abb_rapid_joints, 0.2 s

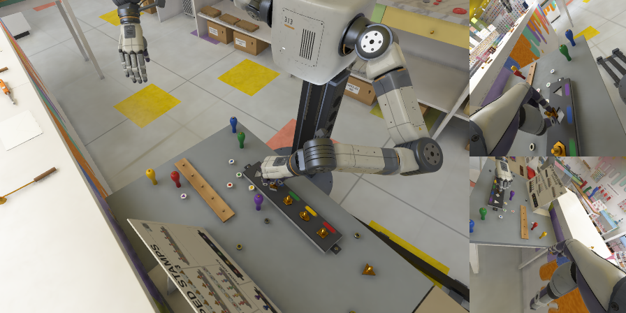R joints -39 117 42 97 129 -55 -32, 540 -319 1113, 0 0 -100, 65 76 0, 96, tips 15 -12 123, 21 106 124, 4 106 125, -13 107 122, -28 104 102. L joints 31 50 -26 110 83 -78 -35, 483 210 921, 2 -3 -100, -31 95 -3, 3, tips 16 -34 124, 16 -59 126, 7 -44 67, -10 -42 59, -22 -41 54. Torso joints 695. Base. Camera 885 500 1638, -42 -48 -77, -71 70 -5
T_ROB_R: MoveAbsJ [-38.5,116.8,41.7,97.2,129.0,-54.8,-31.9], vmax, fine, tool0;
T_ROB_R: g_MoveTo 96.0;
T_ROB_R: Set_thumb [15.0,-12.0,123.1];
T_ROB_R: Set_index [21.1,105.7,124.2];
T_ROB_R: Set_middle [4.0,106.3,125.3];
T_ROB_R: Set_ring [-12.5,106.7,121.6];
T_ROB_R: Set_little [-28.1,104.4,102.2];
T_ROB_L: MoveAbsJ [30.9,49.5,-26.4,110.2,82.7,-78.4,-35.1], vmax, fine, tool0;
T_ROB_L: g_MoveTo 2.7;
T_ROB_L: Set_thumb [15.7,-33.6,124.4];
T_ROB_L: Set_index [15.6,-59.0,125.9];
T_ROB_L: Set_middle [6.6,-43.7,66.8];
T_ROB_L: Set_ring [-9.9,-41.9,59.3];
T_ROB_L: Set_little [-21.9,-40.9,53.7];
Set_torso [694.9];
Set_base [0.0,0.0,0.0];

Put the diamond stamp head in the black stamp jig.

T_ROB_R: Set_ring [-12.6,106.7,121.6];
T_ROB_L: MoveAbsJ [29.8,49.0,-26.9,110.0,82.6,-77.7,-36.3], vmax, fine, tool0;
T_ROB_L: g_MoveTo 0.1;
T_ROB_L: Set_thumb [16.6,-39.0,123.1];
T_ROB_L: Set_index [16.0,-53.9,124.5];
T_ROB_L: Set_middle [6.6,-43.6,66.6];
T_ROB_L: Set_ring [-10.0,-41.2,59.2];
T_ROB_L: Set_little [-21.6,-40.9,53.6];
Set_base [0.0,0.2,0.0];
